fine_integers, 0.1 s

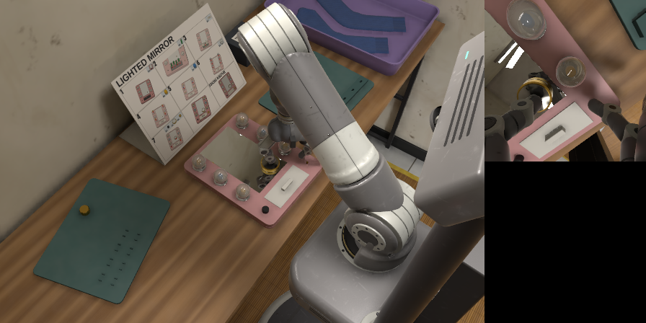R 423 -208 64, -3 -3 -100, -66 -75 4, 67, tips 0 -46 176, 30 117 163, 0 44 178, -30 123 159. Base. Camera -56 546 1270, 38 -44 -81, -76 -65 0
42276,-20769,6371,29073,-10858,-195,6729,0,-4626,17560,3034,11723,16341,0,4432,17831,-3034,12279,15876,0,0,0

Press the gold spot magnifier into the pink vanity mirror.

42196,-20837,5408,28998,-10846,-270,6826,0,-4702,17605,3034,12141,15946,0,4469,17835,-3034,12531,15631,-4,1,4
